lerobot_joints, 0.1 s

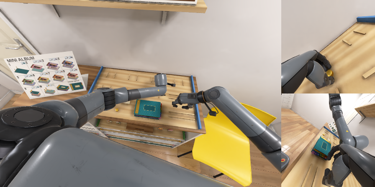R joints 24 52 -40 108 90 -60 -55, 475 -110 113, 0 13 -99, -1 99 13, 14, tips 17 25 107, 26 68 109, 6 44 74, -13 40 67. L joints 43 16 -63 60 11 -58 77, 665 45 26, 0 0 -100, -98 -18 0, 26, tips 17 -26 124, 25 -68 125, 6 -68 125, -13 -41 67. Torso joints 822. Base. Head 19 56. Camera 117 22 704, 53 18 -83, 32 -95 0
{"right_j1.pos": 24.3, "right_j2.pos": 52.2, "right_j3.pos": -40.2, "right_j4.pos": 108.2, "right_j5.pos": 90.1, "right_j6.pos": -60.2, "right_j7.pos": -54.9, "right_grip.pos": 15, "right_thumb_x.pos": 17.1, "right_thumb_y.pos": 25.1, "right_thumb_z.pos": 107.2, "right_index_x.pos": 25.9, "right_index_y.pos": 67.8, "right_index_z.pos": 108.7, "right_middle_x.pos": 5.6, "right_middle_y.pos": 43.5, "right_middle_z.pos": 74.5, "right_ring_x.pos": -13.1, "right_ring_y.pos": 40.3, "right_ring_z.pos": 66.7, "left_j1.pos": 43.4, "left_j2.pos": 15.8, "left_j3.pos": -63.3, "left_j4.pos": 59.9, "left_j5.pos": 10.5, "left_j6.pos": -57.7, "left_j7.pos": 76.7, "left_grip.pos": 27, "left_thumb_x.pos": 16.7, "left_thumb_y.pos": -25.6, "left_thumb_z.pos": 123.8, "left_index_x.pos": 25.4, "left_index_y.pos": -67.8, "left_index_z.pos": 124.7, "left_middle_x.pos": 5.6, "left_middle_y.pos": -68.2, "left_middle_z.pos": 124.6, "left_ring_x.pos": -13.1, "left_ring_y.pos": -40.5, "left_ring_z.pos": 66.6, "t1.pos": 821.8, "forward.pos": 0.0, "left.pos": 0.0, "turn_left.pos": 0.0, "pan.pos": 18.6, "tilt.pos": 56.2}

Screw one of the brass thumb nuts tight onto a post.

{"right_j1.pos": 24.3, "right_j2.pos": 52.2, "right_j3.pos": -40.2, "right_j4.pos": 108.2, "right_j5.pos": 90.1, "right_j6.pos": -60.2, "right_j7.pos": -54.9, "right_grip.pos": 15, "right_thumb_x.pos": 17.0, "right_thumb_y.pos": 25.1, "right_thumb_z.pos": 107.2, "right_index_x.pos": 25.7, "right_index_y.pos": 67.9, "right_index_z.pos": 108.6, "right_middle_x.pos": 5.6, "right_middle_y.pos": 43.3, "right_middle_z.pos": 74.8, "right_ring_x.pos": -13.1, "right_ring_y.pos": 40.6, "right_ring_z.pos": 66.7, "left_j1.pos": 43.4, "left_j2.pos": 15.8, "left_j3.pos": -63.3, "left_j4.pos": 59.9, "left_j5.pos": 10.5, "left_j6.pos": -57.7, "left_j7.pos": 76.8, "left_grip.pos": 21, "left_thumb_x.pos": 16.7, "left_thumb_y.pos": -31.6, "left_thumb_z.pos": 123.8, "left_index_x.pos": 25.4, "left_index_y.pos": -62.8, "left_index_z.pos": 124.7, "left_middle_x.pos": 5.6, "left_middle_y.pos": -63.2, "left_middle_z.pos": 124.6, "left_ring_x.pos": -13.0, "left_ring_y.pos": -40.6, "left_ring_z.pos": 66.5, "t1.pos": 821.8, "forward.pos": 0.0, "left.pos": 0.0, "turn_left.pos": 0.0, "pan.pos": 18.7, "tilt.pos": 56.1}
